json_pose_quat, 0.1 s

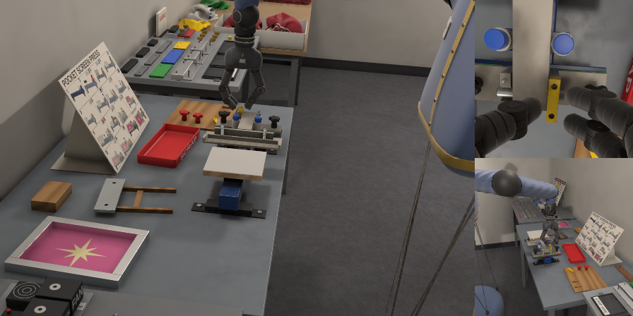R 628 -448 154, 0 0 -100, 100 -2 0, 22, tips 0 -23 177, 15 21 178, -15 21 179. Base. Camera 487 1346 801, 7 -90 -42, -99 -10 5
{"arm": {"position": [0.628, -0.448, 0.154], "rotation": [0.002, 0.714, 0.700, -0.001], "gripper": 0.022, "thumb": [0.000, -0.023, 0.177], "index": [0.015, 0.021, 0.178], "middle": [-0.015, 0.021, 0.179]}, "base": [0.000, 0.000, 0.000]}

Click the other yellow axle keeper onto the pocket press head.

{"arm": {"position": [0.633, -0.457, 0.166], "rotation": [0.001, 0.647, 0.763, 0.000], "gripper": 0.024, "thumb": [0.000, -0.024, 0.177], "index": [0.015, 0.022, 0.178], "middle": [-0.015, 0.022, 0.179]}}
